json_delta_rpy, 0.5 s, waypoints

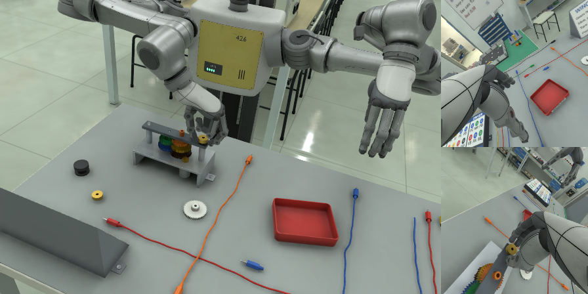R 596 64 125, 0 -1 -100, -5 100 -1, 29, tips 15 28 134, 26 73 135, 7 73 136, -11 43 67. L 601 412 246, 0 0 -100, -100 0 0, 104, tips 9 10 133, 25 -112 135, 6 -113 135, -11 -113 131. Camera 1286 244 648, -78 -15 -61, -27 96 11

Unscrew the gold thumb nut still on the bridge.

{"right": {"position": {"x": -1.6, "y": 0.8, "z": 0.3}, "rotation": {"roll": 0.4, "pitch": -0.3, "yaw": -52.6}, "grip": 0.27, "thumb": {"thumb_x": 0.1, "thumb_y": 0.5, "thumb_z": -0.9}, "index": {"index_x": -0.4, "index_y": -0.4, "index_z": 0.0}, "middle": {"middle_x": 0.0, "middle_y": -0.7, "middle_z": -0.1}, "ring": {"ring_x": 0.0, "ring_y": 0.6, "ring_z": 3.9}}, "left": {"position": {"x": -0.2, "y": 0.6, "z": 0.0}}}
